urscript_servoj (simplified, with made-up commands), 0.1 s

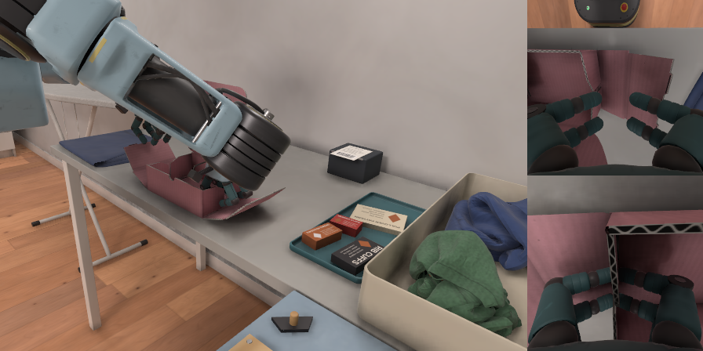R joints 48 31 -73 96 47 -83 -30, 469 -100 7, 15 0 -99, -1 100 0, 0, tips 19 -5 109, 19 9 109, -19 6 108, -19 -7 107. L joints 46 44 -55 106 66 -92 -38, 450 161 91, 0 -14 -99, -2 99 -14, 29, tips 19 23 108, 19 -22 109, -19 -22 109, -19 22 109. Torso joints 708. Base. Camera -69 -676 404, 70 61 -38, 67 -74 5
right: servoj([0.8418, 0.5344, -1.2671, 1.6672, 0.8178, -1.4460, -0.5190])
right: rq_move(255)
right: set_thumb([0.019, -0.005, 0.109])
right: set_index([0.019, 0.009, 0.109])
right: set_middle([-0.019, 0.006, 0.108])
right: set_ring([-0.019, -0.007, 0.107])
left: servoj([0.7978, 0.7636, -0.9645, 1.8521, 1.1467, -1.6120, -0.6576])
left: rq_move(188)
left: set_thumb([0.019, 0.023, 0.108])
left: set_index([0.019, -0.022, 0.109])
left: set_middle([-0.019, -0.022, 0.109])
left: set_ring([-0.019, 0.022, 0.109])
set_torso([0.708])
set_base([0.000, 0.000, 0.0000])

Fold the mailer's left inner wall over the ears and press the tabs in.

right: servoj([0.8389, 0.5353, -1.2695, 1.6682, 0.8130, -1.4420, -0.5167])
right: set_thumb([0.019, 0.000, 0.106])
right: set_index([0.019, 0.000, 0.103])
right: set_middle([-0.019, -0.002, 0.102])
right: set_ring([-0.019, 0.001, 0.102])
left: servoj([0.6161, 1.0472, -0.7658, 1.8142, 1.4553, -1.3844, -0.9943])
left: rq_move(179)
left: set_thumb([0.019, 0.025, 0.109])
left: set_index([0.019, -0.024, 0.110])
left: set_middle([-0.019, -0.025, 0.110])
left: set_ring([-0.019, 0.025, 0.110])
